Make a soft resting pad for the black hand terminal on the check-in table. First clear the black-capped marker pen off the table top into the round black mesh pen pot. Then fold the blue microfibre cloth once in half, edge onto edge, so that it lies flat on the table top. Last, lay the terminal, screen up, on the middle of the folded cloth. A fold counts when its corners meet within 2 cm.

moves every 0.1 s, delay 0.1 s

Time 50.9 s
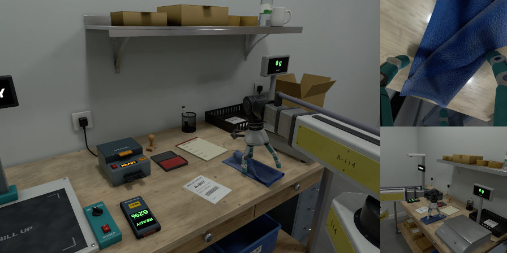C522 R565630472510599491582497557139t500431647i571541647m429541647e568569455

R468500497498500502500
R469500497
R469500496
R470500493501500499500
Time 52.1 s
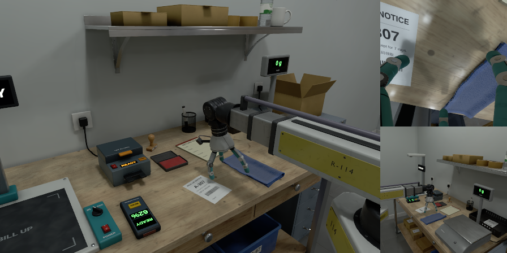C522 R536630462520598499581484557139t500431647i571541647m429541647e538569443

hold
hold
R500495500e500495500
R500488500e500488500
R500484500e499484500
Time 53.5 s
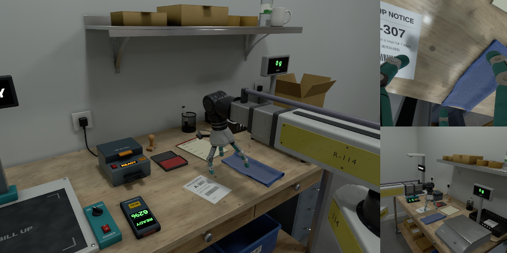C522 R534624461519598499581485556136t500430647i569540647m432540647e536564442

R465501474502501503500i496498500m503498500
R460501471502501503500i496498500m503498500
R460501471501501504500i497498500m503498500
R460501470501501504500t500497500i499500500m501500500
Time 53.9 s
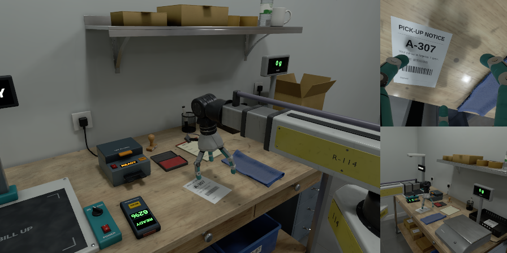C522 R519625451516599502582486555126t500430647i562536647m438536647e525564430

R460501470501501504500t500505501i491495501m508495501
R460501470500501504500t500500499i499500500m500500499
R461501470500501504500t500504501i496497501m504498501
R461501469500501503500t500499499i503502499m498501499
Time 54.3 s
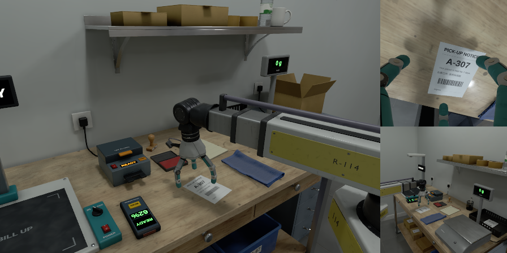C522 R501625437510599502584490553118t500432647i557533647m442533647e513564419

R462501469499501503500
R462501469499502504500m498501499
R462500468499502504500t500499500
R462500468499502504500
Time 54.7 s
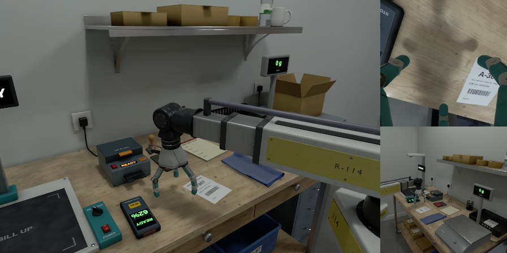C522 R485625424506600502586494551121t500432646i559534647m441534647e501564409

R463500469499502503500
R467500471499502503500
R472500475499501503500
R480500483499501502500
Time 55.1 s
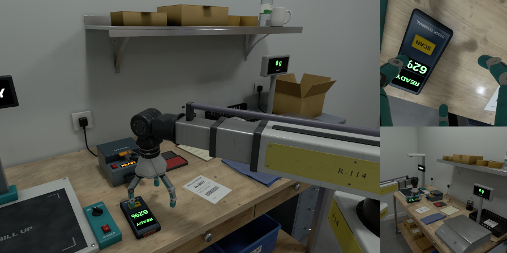C522 R469625410501600501587498549122t500431647i559535647m441534647e490564399

R488500489
R495500495
hold
hold
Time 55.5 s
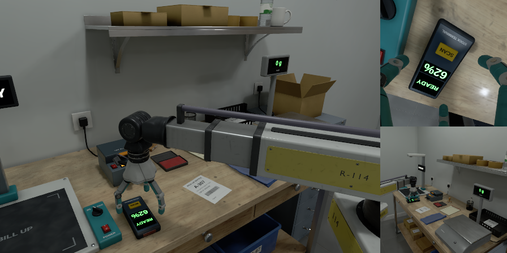C522 R465625406500600500588499548122t500431647i559535647m441534647e487564397

R502500501500499500500
R503500502500498500500
hold
R501500501
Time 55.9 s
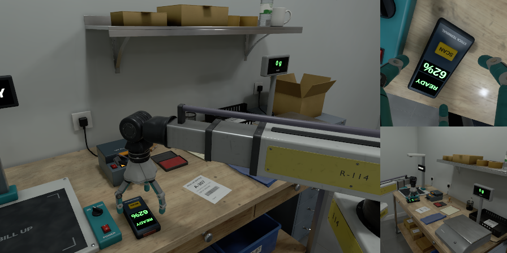C522 R466625407500600500587500550122t500431647i559535647m441534647e488564397

hold
hold
hold
R500505500e500505501
R500513500e500513501
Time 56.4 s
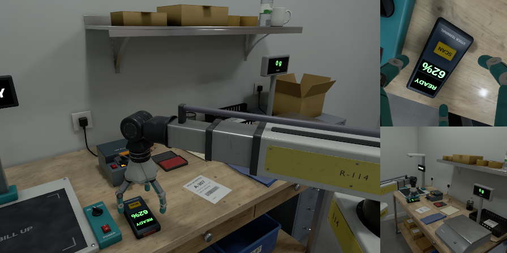C522 R466625407500600500587500550122t500431647i559535647m441534647e488564397

R500520500e500519501
R500521500e500521500
R500517500e500517500
R500508500
